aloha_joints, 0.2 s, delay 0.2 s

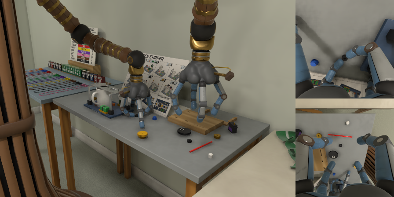R joints 86 97 -136 119 71 -47 -98, 396 -547 148, 0 0 -100, -71 70 0, 101, tips 0 -60 178, 60 0 179, 0 60 179, -60 0 179. L joints 6 44 -98 86 45 -81 55, 441 -173 -1, -1 0 -100, -85 53 0, 17, tips 0 18 162, 146 0 157, 0 -19 162, -142 0 161. Torso joints 523. Base. Camera -281 -1000 452, 66 68 -31, 72 -69 1
[0.105, 0.774, -1.718, 1.499, 0.779, -1.411, 0.966, 0.09, 0.000, 0.018, 0.162, 0.146, 0.000, 0.157, 0.000, -0.019, 0.162, -0.142, 0.000, 0.161, 1.506, 1.697, -2.378, 2.069, 1.239, -0.813, -1.716, 0.52, 0.000, -0.060, 0.178, 0.060, 0.000, 0.179, 0.000, 0.060, 0.179, -0.060, 0.000, 0.179, 0.523, 0.000, 0.000, 0.000]

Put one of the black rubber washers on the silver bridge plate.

[0.106, 0.772, -1.721, 1.495, 0.777, -1.407, 0.964, 0.06, 0.000, 0.016, 0.161, 0.139, 0.000, 0.163, 0.000, -0.015, 0.160, -0.139, 0.000, 0.164, 1.505, 1.697, -2.377, 2.070, 1.240, -0.813, -1.717, 0.52, 0.000, -0.061, 0.178, 0.061, 0.001, 0.179, 0.000, 0.060, 0.179, -0.060, 0.000, 0.179, 0.522, 0.000, 0.000, 0.000]
